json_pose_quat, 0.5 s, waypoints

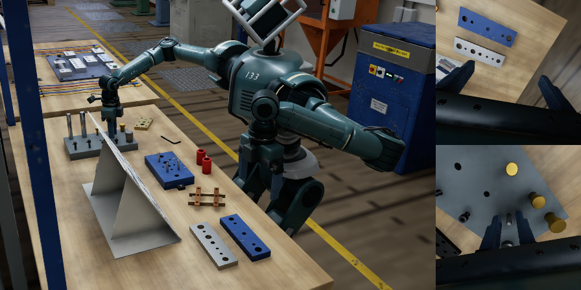R 453 -432 53, -1 0 -100, -50 -87 0, 26. L 287 401 239, 0 0 -100, -18 98 0, 110. Base. Camera 821 1221 809, -41 -80 -43, -90 44 4
{"right": {"position": [0.453, -0.432, 0.053], "rotation": [0.001, 0.966, -0.258, -0.003], "gripper": 0.026}, "left": {"position": [0.287, 0.401, 0.239], "rotation": [0.001, 0.090, -0.996, 0.001], "gripper": 0.110}, "base": [0.000, 0.000, 0.000]}

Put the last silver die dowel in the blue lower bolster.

{"right": {"position": [0.452, -0.432, 0.053], "rotation": [0.001, 0.966, -0.258, 0.001], "gripper": 0.000}}
